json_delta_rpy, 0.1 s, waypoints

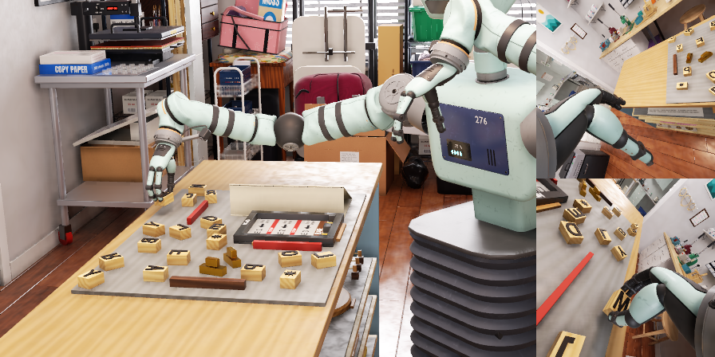R 569 -525 55, -1 0 -100, 86 51 -1, 36, tips 13 15 104, 18 62 105, 3 63 105. L 448 195 298, 0 0 -100, -100 0 0, 81, tips 13 10 103, 18 -89 104, 3 -90 105. Base. Camera 1456 1271 617, -53 -81 -26, -83 56 -3

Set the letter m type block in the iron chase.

{"right": {"position": {"x": -6.8, "y": 9.8, "z": 44.0}, "rotation": {"roll": 0.0, "pitch": -0.4, "yaw": -24.5}, "grip": 0.26, "thumb": {"thumb_x": 0.8, "thumb_y": 10.0, "thumb_z": -1.6}, "index": {"index_x": -0.2, "index_y": -8.1, "index_z": -1.2}, "middle": {"middle_x": 0.0, "middle_y": -5.0, "middle_z": -1.1}}, "left": {"position": {"x": -0.3, "y": 0.9, "z": -0.2}, "rotation": {"roll": -0.1, "pitch": -0.1, "yaw": 0.0}}, "base": {"forward": 0.3, "left": -0.3, "turn_left": 0.1}}
